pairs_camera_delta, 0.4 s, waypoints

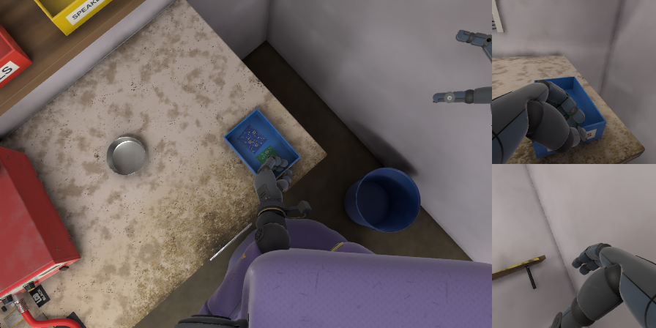R 342 -158 666, -89 -34 30, 27 -93 -27, 83, tips 17 -11 104, 26 92 107, 7 92 107. L 90 14 958, 52 -34 79, 66 75 -11, 7, tips 17 -28 106, 26 -50 106, 7 -50 106. Camera 1003, 0 -14 -99

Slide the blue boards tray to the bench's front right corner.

R: position x=+0 y=+0 z=+0 rotation rx=+0.1 ry=+0.0 rz=+0.0 | L: position x=-7 y=-18 z=-60 grip=+49 thumb thumb_x=+0 thumb_y=+24 thumb_z=+0 index index_x=+0 index_y=-26 index_z=+0 middle middle_x=+0 middle_y=-25 middle_z=+0
